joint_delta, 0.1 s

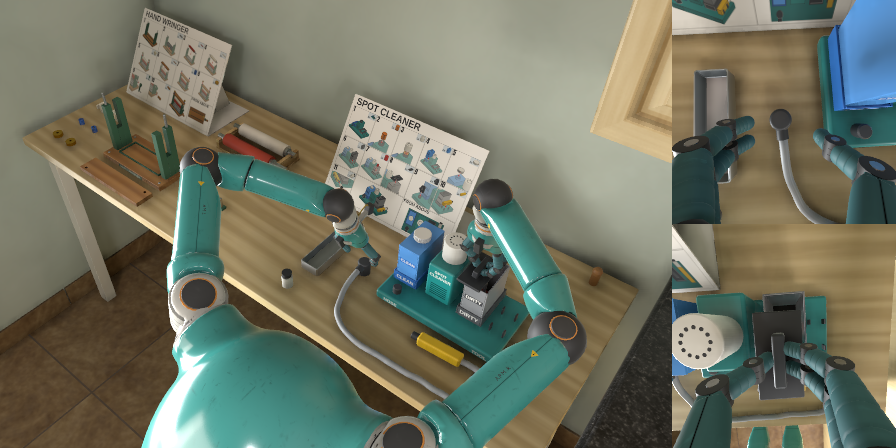R joints 115 45 -67 77 -93 96 -33, 607 -85 187, 18 0 -98, 0 -100 0, 7, tips 0 -18 145, 12 7 146, -12 7 146. L joints 115 75 -93 116 -102 65 -25, 544 205 87, 38 -2 -93, -10 -99 -1, 64, tips 0 41 145, 12 -40 146, -12 -40 147. Torso joints 414. Base. Camera -340 -430 1219, 56 46 -69, 63 -78 0

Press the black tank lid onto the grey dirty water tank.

R500497499492498498495493t500528485i500476486m500478488 L500500500500500500500501t500500500i500500500m500500500 B500500500
